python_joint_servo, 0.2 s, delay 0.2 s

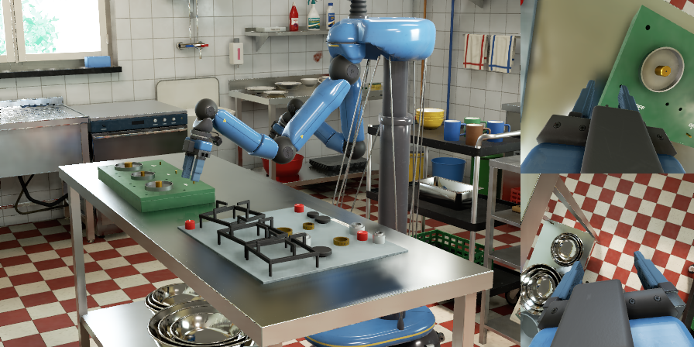R joints 26 -14 140 0 -91 0, 396 -368 35, 51 -25 -82, -43 -90 0, 94. L joints 31 37 89 -3 -110 12, 583 528 106, 23 19 -95, 70 -71 2, 45. Torso joints 610. Base. Camera 112 2808 650, 10 -97 -23, -99 -10 -1
right.servo_j([0.449, -0.251, 2.447, 0.000, -1.595, -0.001])
right.gripper.move(0.094)
left.servo_j([0.539, 0.654, 1.558, -0.050, -1.914, 0.215])
left.gripper.move(0.045)
torso.move(0.610)
base.move(0.000, 0.000, 0.000)

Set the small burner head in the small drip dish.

left.servo_j([0.703, 0.524, 1.782, -0.065, -1.947, 0.220])
